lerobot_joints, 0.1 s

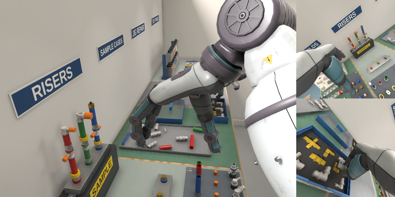R joints 82 97 -76 118 40 -44 40, 588 -612 65, 8 -32 -94, 100 3 8, 2, tips 22 43 153, 24 75 154, 9 55 79. L joints 90 70 -20 119 78 -106 35, 584 419 445, 0 0 -100, -100 0 0, 119, tips 22 14 152, 30 -130 154, 6 -130 154. Torso joints 457. Base. Camera 494 798 714, 33 -85 -41, -94 -33 -6
{"right_j1.pos": 81.7, "right_j2.pos": 96.5, "right_j3.pos": -75.8, "right_j4.pos": 117.6, "right_j5.pos": 40.1, "right_j6.pos": -43.7, "right_j7.pos": 40.5, "right_grip.pos": 1, "right_thumb_x.pos": 21.5, "right_thumb_y.pos": 43.1, "right_thumb_z.pos": 152.7, "right_index_x.pos": 23.8, "right_index_y.pos": 74.8, "right_index_z.pos": 154.4, "right_middle_x.pos": 9.1, "right_middle_y.pos": 55.2, "right_middle_z.pos": 78.8, "left_j1.pos": 89.6, "left_j2.pos": 69.6, "left_j3.pos": -19.7, "left_j4.pos": 118.5, "left_j5.pos": 77.9, "left_j6.pos": -105.9, "left_j7.pos": 35.1, "left_grip.pos": 100, "left_thumb_x.pos": 21.5, "left_thumb_y.pos": 13.7, "left_thumb_z.pos": 151.9, "left_index_x.pos": 29.9, "left_index_y.pos": -129.7, "left_index_z.pos": 153.6, "left_middle_x.pos": 5.8, "left_middle_y.pos": -130.2, "left_middle_z.pos": 154.5, "t1.pos": 456.9, "forward.pos": 0.0, "left.pos": 0.0, "turn_left.pos": 0.0}

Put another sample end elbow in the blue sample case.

{"right_j1.pos": 81.0, "right_j2.pos": 95.7, "right_j3.pos": -77.2, "right_j4.pos": 117.5, "right_j5.pos": 34.7, "right_j6.pos": -44.9, "right_j7.pos": 46.6, "right_grip.pos": 0, "right_thumb_x.pos": 22.5, "right_thumb_y.pos": 48.5, "right_thumb_z.pos": 151.8, "right_index_x.pos": 24.8, "right_index_y.pos": 69.8, "right_index_z.pos": 153.4, "right_middle_x.pos": 9.1, "right_middle_y.pos": 55.7, "right_middle_z.pos": 78.9, "left_j1.pos": 89.5, "left_j2.pos": 69.7, "left_j3.pos": -19.7, "left_j4.pos": 118.5, "left_j5.pos": 77.9, "left_j6.pos": -105.9, "left_j7.pos": 35.1, "left_grip.pos": 100, "left_thumb_x.pos": 21.5, "left_thumb_y.pos": 13.7, "left_thumb_z.pos": 151.9, "left_index_x.pos": 29.9, "left_index_y.pos": -129.7, "left_index_z.pos": 153.6, "left_middle_x.pos": 5.8, "left_middle_y.pos": -130.2, "left_middle_z.pos": 154.5, "t1.pos": 456.8, "forward.pos": 0.0, "left.pos": -0.1, "turn_left.pos": 0.0}
